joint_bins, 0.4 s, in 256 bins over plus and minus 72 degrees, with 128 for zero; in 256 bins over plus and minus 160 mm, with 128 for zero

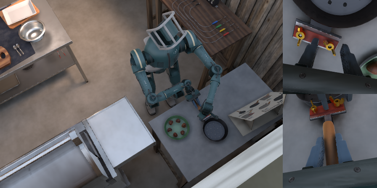R joints 72 3 -95 100 17 -86 -90, 487 106 954, 80 16 -58, 19 -98 -1, 23. L joints 84 14 -83 57 -98 92 62, 589 96 960, 0 0 -100, 33 -94 0, 43. Torso joints 415. Base. Camera 1058 -484 2849, -40 10 -91, 37 93 -6

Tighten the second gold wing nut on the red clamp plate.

128 128 128 128 128 128 128 0 128 128 128 128 128 128 129 2 128 128 128 128
